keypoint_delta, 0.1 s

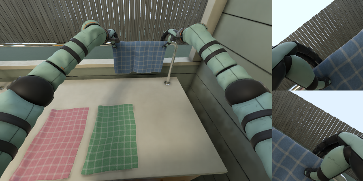R 156 230 646, -39 81 43, -11 -50 86, 32, tips 13 17 104, 18 62 105, 3 62 105. L -110 232 633, 22 85 48, -2 50 -87, 32, tips 13 -18 104, 18 -62 105, 3 -63 105. Base. Head -3 36. Camera 1374, 0 68 73, 100 -1 0

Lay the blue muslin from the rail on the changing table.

R500500500500497506501503495t500504500i500496500m500495500 L500500500500496506500503494t500496500i500504500m500505500 B500500500
